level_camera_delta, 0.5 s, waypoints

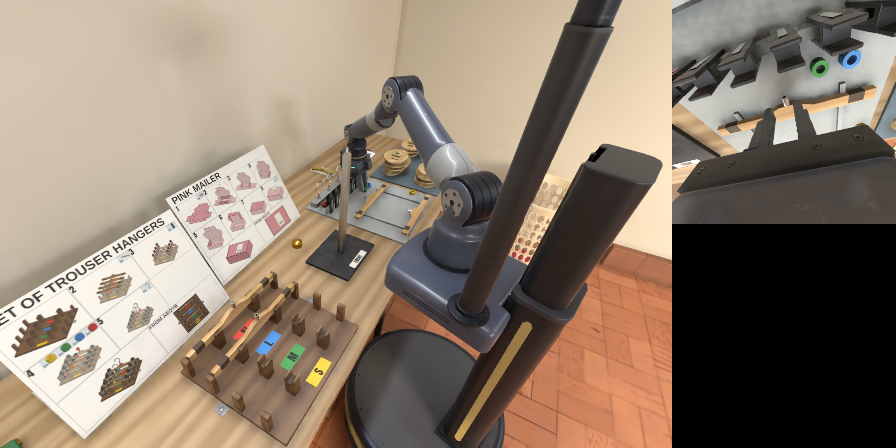R 137 704 1187, 22 97 -12, 49 0 87, 28. Base. Camera 776, 2 60 80, 100 -4 0

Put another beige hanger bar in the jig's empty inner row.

R509544496499500500500 B500500500
